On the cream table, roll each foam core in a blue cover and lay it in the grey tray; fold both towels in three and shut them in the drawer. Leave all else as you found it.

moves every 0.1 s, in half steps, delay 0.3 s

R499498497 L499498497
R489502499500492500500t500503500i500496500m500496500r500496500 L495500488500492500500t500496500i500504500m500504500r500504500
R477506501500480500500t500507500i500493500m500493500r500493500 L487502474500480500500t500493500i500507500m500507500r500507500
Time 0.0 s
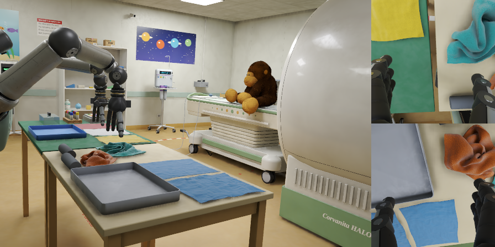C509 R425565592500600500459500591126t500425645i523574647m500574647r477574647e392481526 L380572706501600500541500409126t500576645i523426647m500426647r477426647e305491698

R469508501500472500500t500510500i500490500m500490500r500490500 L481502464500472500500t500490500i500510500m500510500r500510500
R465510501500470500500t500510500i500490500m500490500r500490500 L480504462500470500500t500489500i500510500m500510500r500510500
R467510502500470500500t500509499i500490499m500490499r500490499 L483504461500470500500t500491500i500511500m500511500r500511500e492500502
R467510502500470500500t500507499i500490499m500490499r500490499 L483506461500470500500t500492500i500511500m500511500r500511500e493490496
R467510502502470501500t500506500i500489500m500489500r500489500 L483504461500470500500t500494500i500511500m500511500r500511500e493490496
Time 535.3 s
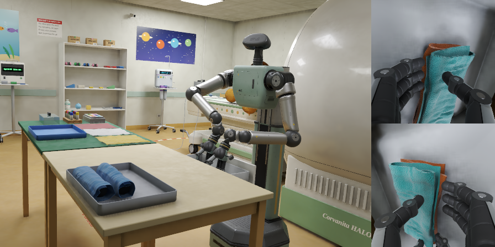C509 R526633723457586474574551545030t500475645i523523646m500523646r477523646e512532788 L539633687457586474426450455029t500524645i523478646m500477646r477477646e655584706

R515498511506500490500 L515498511506500490500
R515498511506500490500 L513498510506500490500
R513496510505500491500 L513496510505500491500
R510488508504500493500 L510488508504500493500
R506478506 L507478504
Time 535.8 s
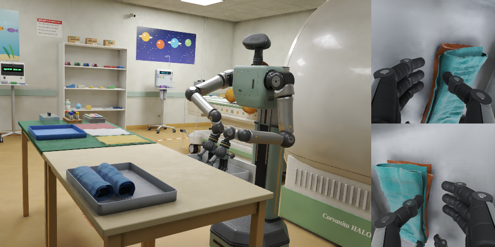C509 R530634726466592480578539548030t500475645i523523646m500523646r477523646e511532789 L544633690467592480422461452029t500524645i523478646m500477646r477477646e651588719

R498464499501500498500 L503464504501500498500
R490454494500500500500 L503454504
R484446491498500503500 L500446500498500503500
R484444491496500507500e493452487 L500442500494500506500
R488440493496500507500e497430477 L502440501494500506500
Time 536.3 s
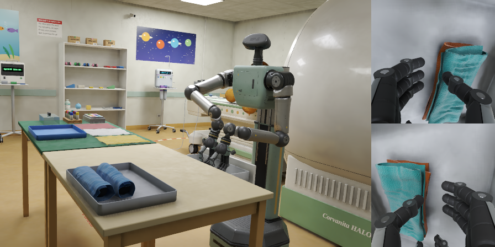C509 R531628727471594482580534549030t500475645i523523646m500523646r477523646e510530790 L546628691471594482420466451029t500524645i523478646m500477646r477477646e646590729

R491444495496500507500e499424477 L505444503496500507500
R495462497497500505500e503448483 L503462504
Re501482494
hold
hold
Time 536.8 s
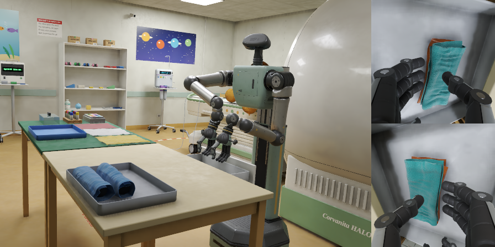C509 R527613724465591479578541548030t500475645i523523646m500523646r477523646e508515786 L546613691465592479422460452029t500524645i523478646m500477646r477477646e642590737

hold
hold
Le512498486
hold
Le521500475
hold
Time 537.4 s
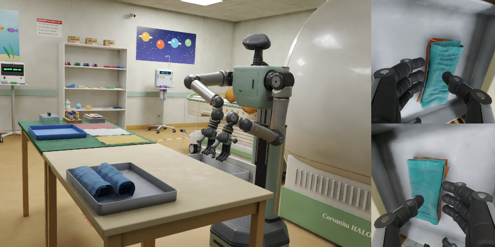C509 R527613724465591479578541548030t500475645i523523646m500523646r477523646e508512786 L546612691466592479422460452029t500524645i523478646m500477646r477477646e641590738

Le518498471
hold
Le514498471
Le511498467
Rt500499500i500501500m500501500r500501500 Lt500499500e509498468
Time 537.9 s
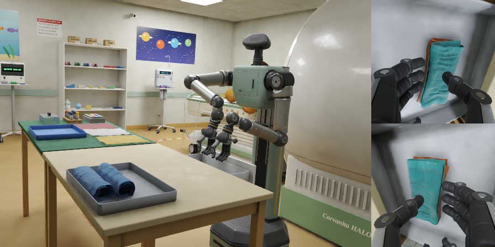C509 R527613724465591479578541548030t500475645i523523646m500523646r477523646e509512786 L546612691466592479422460452029t500524645i523478646m500477646r477477646e646590732

R499490502t500496500i500505500m500504500r500505500 L506488501495498509500t500496500i500504500m500504500r500504500
R500478504t500492500i500508500m500508500r500508500e498478499 L514476499488500518500t500495500
R499472506t500490500i500510500m500510500r500510500e499464497 L524468502484500525500t500495500i500504500m500504500r500505500
R499472506t500488500i500511500m500511500r500511500e498466499 L530468503483500527500t500495500i500504500m500504500r500505500
R499476506t500488500i500512500m500512500r500512500e498470499 L527474506486500524500t500495500i500504500m500504500r500505500e587450397
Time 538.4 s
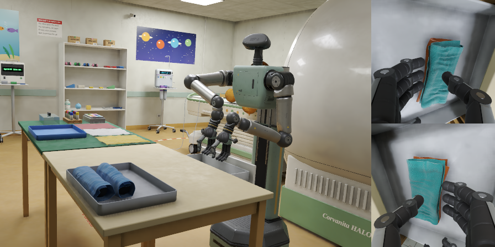C509 R527612724465591479578541548032t500474645i523524646m500524646r477524646e508512786 L546612691464590478423457453028t500523645i523478646m500478646r477478646e651589725

R497480505t500487500i500512500m500512500r500512500e500474500 L519480511488502521500t500495500i500504500m500504500r500505500e566430365
R497482505t500487500i500512500m500512500r500512500e500476500 L518484512490502517500t500495500i500504500m500504500r500505500e531412350
R498484508t500487500i500512500m500512500r500512500e499480502 L524490511491500516500t500495500i500504500m500504500r500505500e502418368
R498482508t500487500i500512500m500512500r500512500e499478502 L533492507491500516500t500495500i500504500m500504500r500505500e491440410
R498482508t500487500i500512500m500512500r500512500e499478502 L536494506491498516500t500495500i500504500m500505500r500505500e498472462
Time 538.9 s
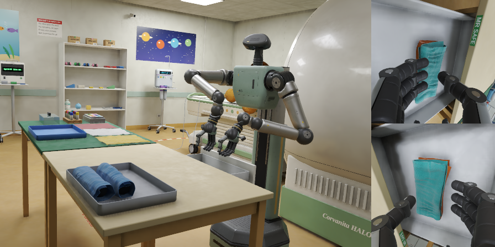C509 R527605725465591479578541548063t500460645i523540646m500540646r477540647e508503785 L552604691445576466435435460014t500516645i523484646m500484646r477485646e672577701

R498480508t500486500i500512500m500512500r500512500e498480503 L540494506489498516500t500495500i500504500m500505500r500505500e517490498
R497474510t500488500i500512500m500511500r500512500 L553494511487498520500t500495500i500505500m500505500r500505500
R495472513t500488500i500510500m500510500r500511500 L570494518485498523500t500496500i500505500m500505500
R492470514t500490500i500508500m500508500r500508500 L581494522485500523500i500505500m500504500
R492470514t500491500i500509500m500509500r500507500 L585494524484500525500t500495498i500502499m500503499r500503499
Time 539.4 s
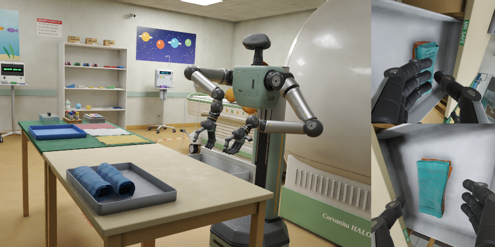C509 R526601727465591479578541548099t500441646i523558647m500558647r477558647e508497786 L560602692434564460446423467002t500510645i523490646m500490646r477492647e674564681

R492474514r500506500e499470511 L582496525484498525500e569468529
R493476512t500496499e501464507 L577500527485498523500e567474540
R496478511r500501500e503468506 L564508524488500521500e554478539
R495482509e502474505 L552524522491500516500e539490538
R495486509 L541550521494500510500m500504499e525506541
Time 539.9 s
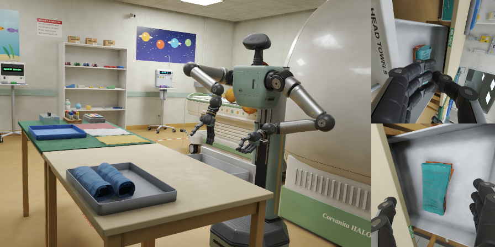C509 R524594730465591479578541548126t500426646i523574647m500573647r477573647e506491790 L581601697422541453465409478000t500507645i523495646m500492647r477497646e692555686

R496488507 L531570518496500507500e518516549
R497492505 L522578510495500504500
R500496504 L511578504496500503500
L502578501499500502500
L497578501
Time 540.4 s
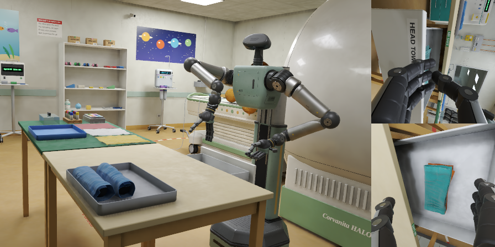C509 R523589732465591479578541547126t500425645i523574647m500574647r477574647e506485792 L595611702418527450477404485000t500506645i523495646m500492647r477498646e702554698

L492576498499500502500
L492564498
L497532498
hold
L501500503
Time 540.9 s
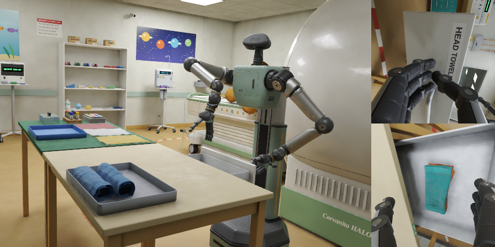C509 R523589732465591479578540547126t500425645i523574647m500574647r477574647e506484792 L595632702417524450480403487000t500506645i523495646m500492647r477498646e698564707

hold
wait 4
R499498502
hold
Lm500503498
hold
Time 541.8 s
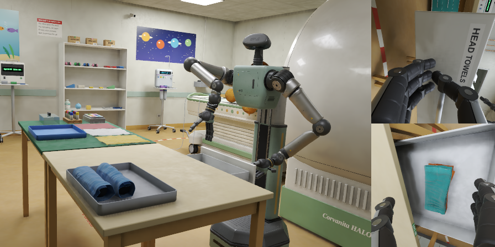C509 R523589732465591479578541548126t500425645i523574647m500574647r477574647e506484792 L595637702417524450479403487000t500506645i523495646m500492647r477498646e696566709

hold
L493498496t500497499m500503499
L483498490
L479498488
L484498491
L488498493499500502500
L487498495
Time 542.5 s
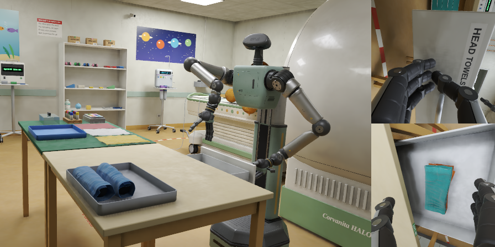C509 R522589732465591479578541547126t500425645i523574647m500574647r477574647e506484792 L592637700417524450479403487000t500506645i523495646m500491647r477498646e696566708

L485498494
L484498491
L479498488t500497498i500501500m500505498
L470500481t500489494i500506498m500509496r500506497
L457500474499500502500t500482489i500510496m500514494r500510495
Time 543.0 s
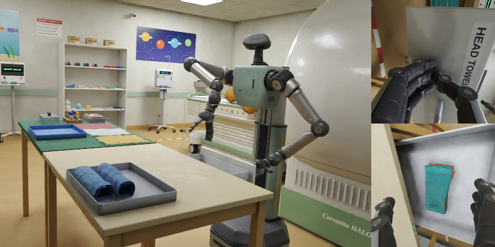C509 R522589732465591479578541547126t500425645i523574647m500574647r477574647e506484792 L589637698417524450480403487000t500505644i523495646m500491647r477498646e694568708

L452500471t500482489i500510495m500515493r500510495
L445498467498500503500i500507497r500506497
L442498465m500516494
L438500463
L438498463497500501500
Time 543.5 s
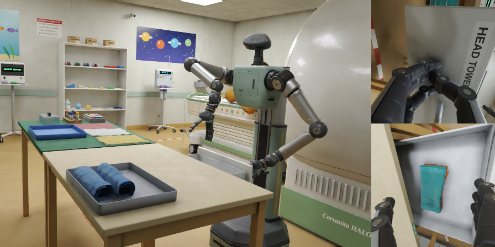C509 R523589732465591479578541548126t500425645i523574647m500574647r477574647e506484792 L581637694417523449481403488000t500501642i523504642m500490646r477507641e691570706

L438498463498500503500t500484490
L438498463498500503500i500499500
L440498464
L441498462498500503500m500517494
L440498464
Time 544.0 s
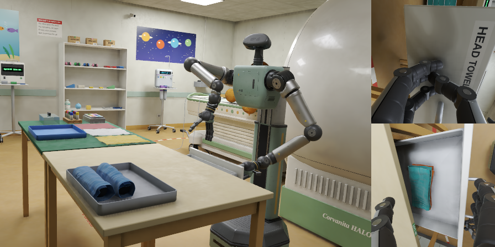C509 R522589732465591479578541547126t500425645i523574647m500574647r477574647e506484792 L568637685417521449482402489000t500500641i523506641m500489646r477508641e683574704

L438498463
L438498463499500502500
L438498463498500503500t500489493i500498501m500514495r500498501
L438498463t500495497i500495503m500511498r500495503
L440498464t500501500i500492504m500507499r500492504
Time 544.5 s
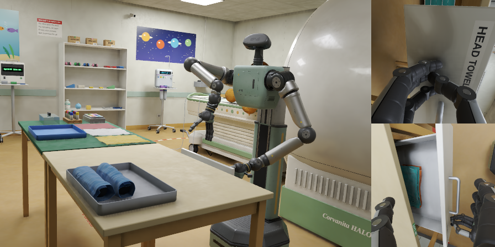C509 R522589732465591479578541547126t500425645i523574647m500574647r477574647e506484792 L554637677416519449484402490000t500500641i523505641m500489646r477508641e673577702

L440498464498500503500t500505501i500492503m500504500r500491504
L440498464t500501500i500495502m500504499r500495502
L442496465t500492496i500502499m500509497r500502499
L445496467499500502500t500483491i500508497m500513496r500508497
L450496470t500481490i500509496m500515495r500508496
